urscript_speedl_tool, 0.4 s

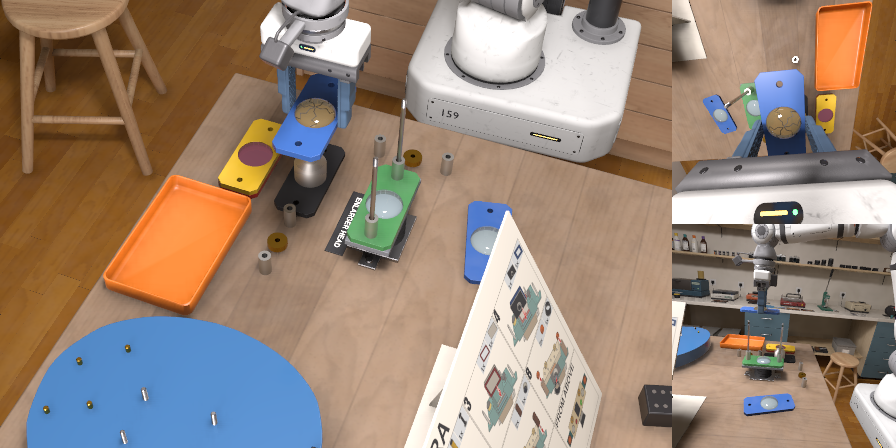R -10 796 844, 1 100 -1, -93 1 36, 57. Camera 1011, 1 76 64, 100 -2 0

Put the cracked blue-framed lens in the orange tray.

speedl(in_tool([0.062, 0.182, 0.106, 0.00, 0.00, 0.00]), a=5)
rq_move(145)
